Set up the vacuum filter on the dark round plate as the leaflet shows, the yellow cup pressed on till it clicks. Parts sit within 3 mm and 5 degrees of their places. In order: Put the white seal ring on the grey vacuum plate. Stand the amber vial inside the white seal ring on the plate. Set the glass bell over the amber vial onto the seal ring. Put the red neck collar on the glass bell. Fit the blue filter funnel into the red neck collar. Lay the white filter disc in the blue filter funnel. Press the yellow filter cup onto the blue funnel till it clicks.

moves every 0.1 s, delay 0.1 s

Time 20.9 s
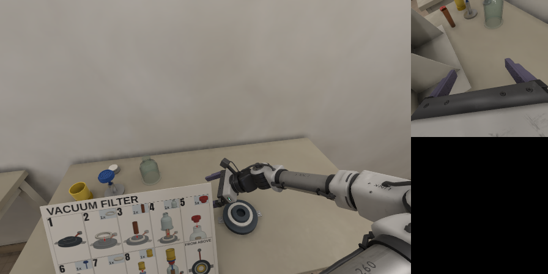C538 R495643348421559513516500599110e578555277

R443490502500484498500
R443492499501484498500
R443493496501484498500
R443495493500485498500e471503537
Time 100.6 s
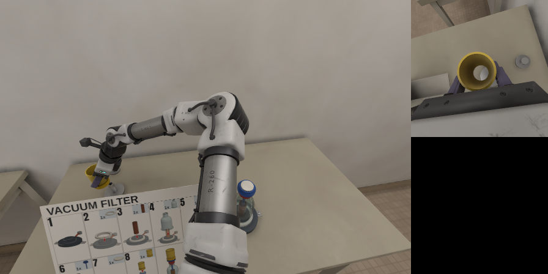C538 R401634355442581490484500599055e512552329

R558483498e555500482
R558484498e554503479
R558486498e551501475
R558487498499501500500e550504472
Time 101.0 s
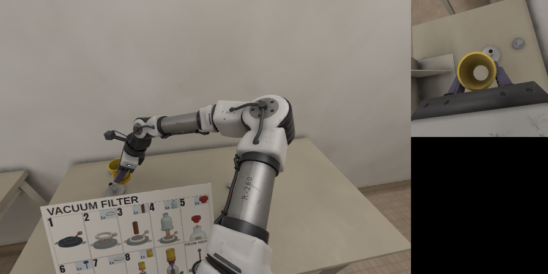C538 R424627354442581489481500598055e534551322

R558486498499502500500e550509470
R558486498500502500500
R558486498500502500500
R557486497500503500500
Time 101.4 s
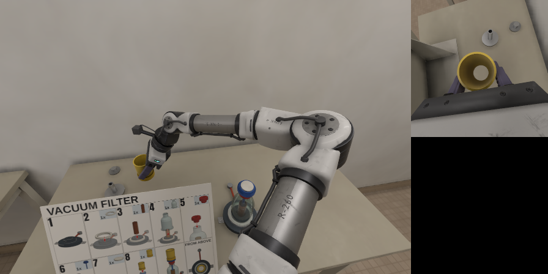C538 R447621353442581490483500599055e554552310

R557486496499504500500
R557486495499504500500
R557486494500505500500
R557486492500506500500e525495454
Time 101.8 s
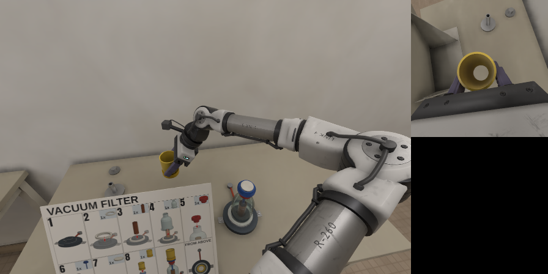C538 R470616352441581493488500599055e568552294

R557486490499508500500
R556486489499509500500
R556488487500511500500
R556488486500513499500e517507447
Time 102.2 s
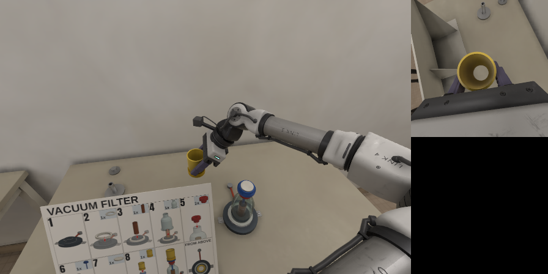C538 R492610348441581499499501600055e577551275

R556489483500515499500e514509444
R554490482500517500500e509504442
R552494481500518500500
R544500482499517500500
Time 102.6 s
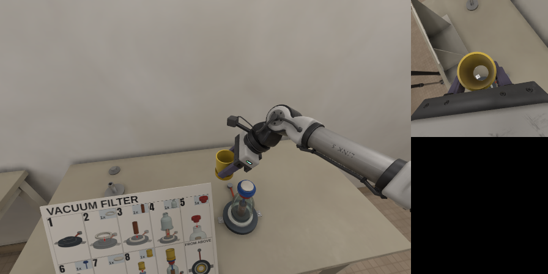C538 R515606342442581511519500598055e583553252

R535506485499514500500
R521510491500509500500
R510512496500504500500
R502509499
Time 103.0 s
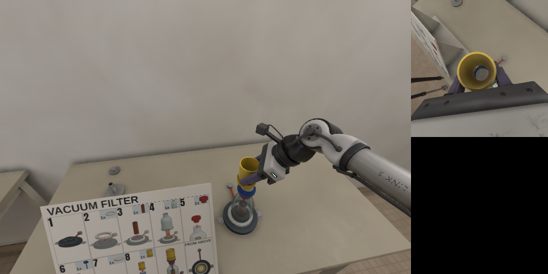C538 R529607336445581522538500593055e583553235

R501505500
hold
hold
hold
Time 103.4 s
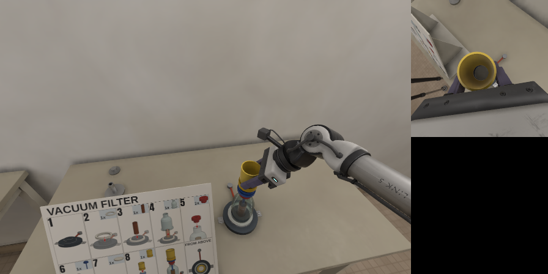C538 R530610336445581522539501592055e583554235

R500501500
R500503500
R500505500
R500505500
R499505500
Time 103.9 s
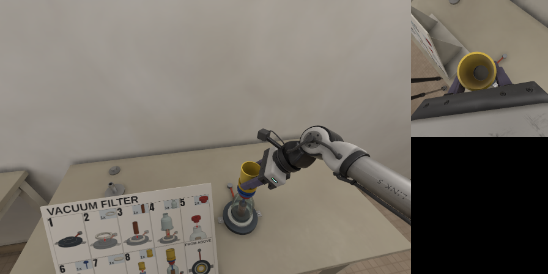C538 R530611336445581522539501592055e583555235

R499505500
R500506500
R500506500
R500505500
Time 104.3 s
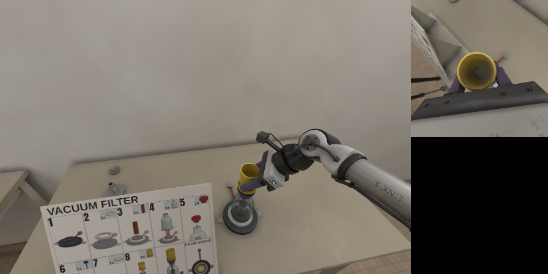C538 R530613336446581522539501592055e584556235

R500503500
R500502500
R500500500
hold
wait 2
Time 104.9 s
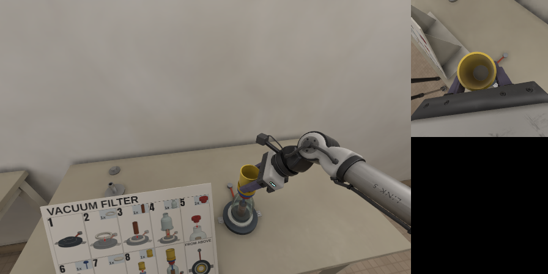C538 R530614336445581522539500592055e584556235

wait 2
R500501500
R500503500
R500505500
R500507500
R500509500
R500512500
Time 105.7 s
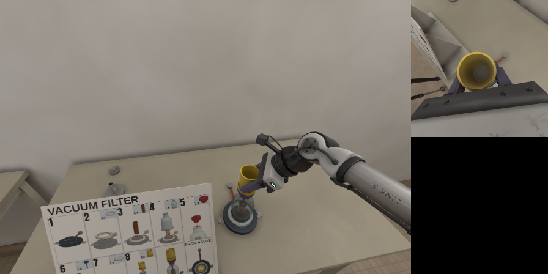C538 R530614336445581523539500592055e584557236

R500514500
R500501501500500500500
R500500501499500499500
hold
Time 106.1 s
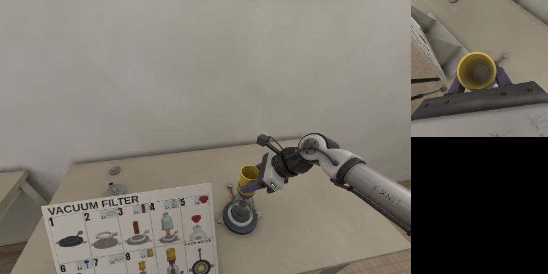C538 R530614336445580523539500592055e584558235

hold
hold
hold
R500501500500500500527
hold
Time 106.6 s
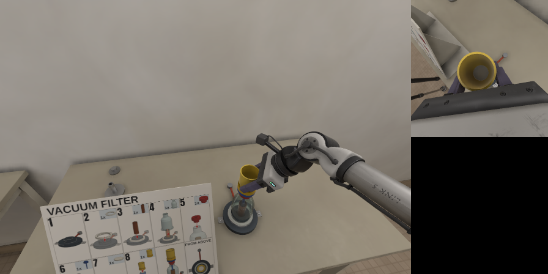C538 R530614336446581523539500592055e584557236

hold
hold
hold
R499500500
hold
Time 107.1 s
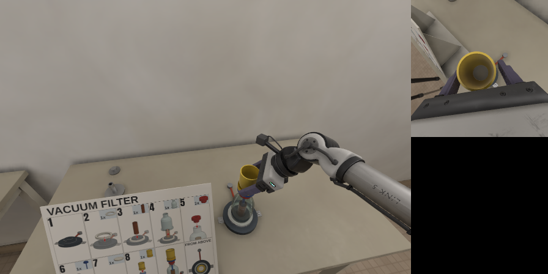C538 R530615336446581523539500592082e584557235

hold
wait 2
Re504516499
Re507531500
R500500500e508541501
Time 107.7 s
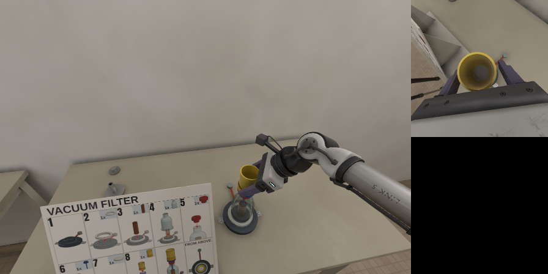C538 R530614336446581523539500592082e584558235

Re506540503
Re505542502
Re503542506
Re501542507
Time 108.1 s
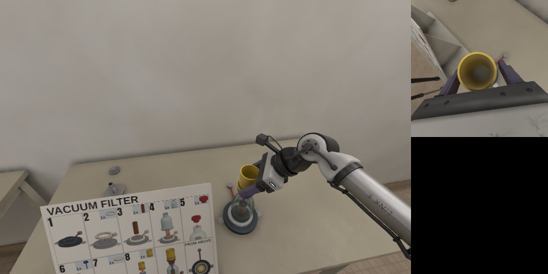C538 R530614336446581523539500592082e587575236

R500501500e499541509
R505498498e498531504
R513494494e498515497
R526488489500501501500
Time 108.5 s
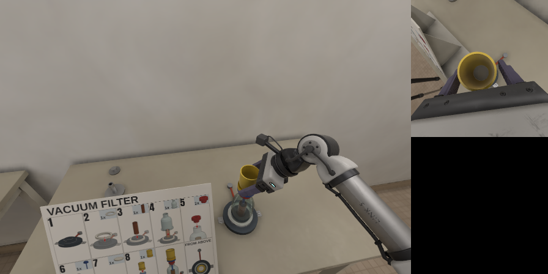C538 R530614336446581523538500592082e587590238

R536483485500501502500
R543479482502500505500
R545477481503499508500
R543478482504500509500
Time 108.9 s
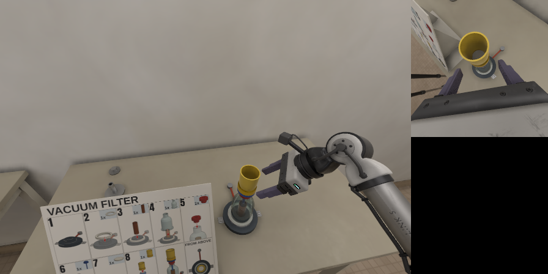C538 R543608330443579524539500592082e586592231

R537480484503500508500e496513489
R528486488502500506500e497513496
R518491492501500504500e498512500
R510495496501500502500e499507502
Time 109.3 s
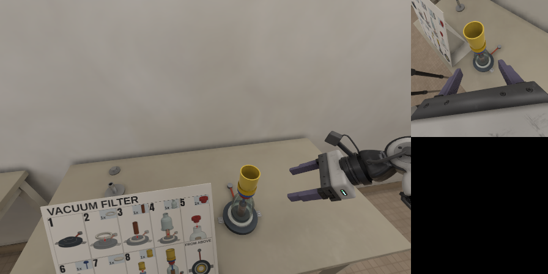C538 R558600324435571527539500592082e584596226

hold
R501499500
hold
hold
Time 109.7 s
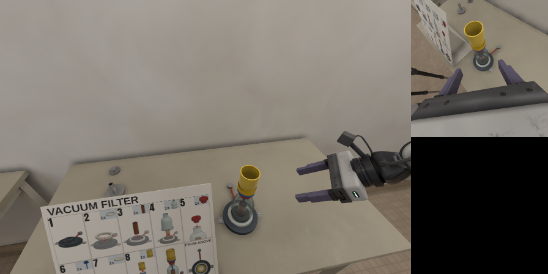C538 R561599323434569528539500592082e584598227

hold
hold
hold
hold
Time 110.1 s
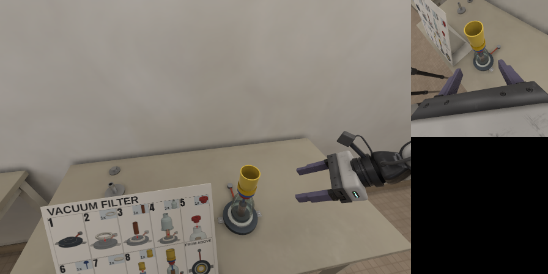C538 R561599323434569528539500592082e584598227

hold
hold
hold
hold
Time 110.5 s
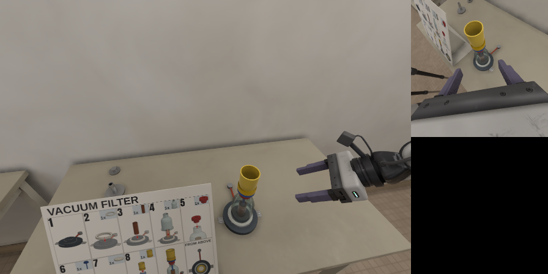C538 R561599323434569528539500592082e584598227

done
